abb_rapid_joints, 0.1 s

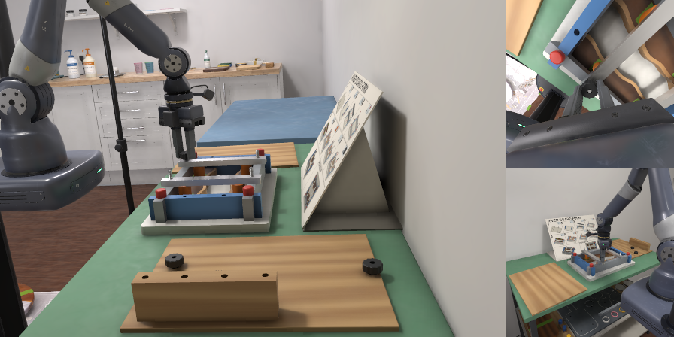R joints -7 31 106 0 43 -53, 431 42 101, 0 0 -100, 86 -50 0, 29. Torso joints 509. Base. Camera 723 -1046 379, -11 95 -28, 99 9 -7
MoveAbsJ [-7.1,31.1,105.9,-0.3,42.7,-52.5], vmax, fine, tool0;
g_MoveTo 28.8;
Set_torso [508.6];
Set_base [0.0,0.0,0.0];

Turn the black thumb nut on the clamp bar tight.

MoveAbsJ [-7.3,31.3,105.7,-0.3,42.7,-24.4], vmax, fine, tool0;
g_MoveTo 22.1;
Set_base [0.2,0.2,0.0];
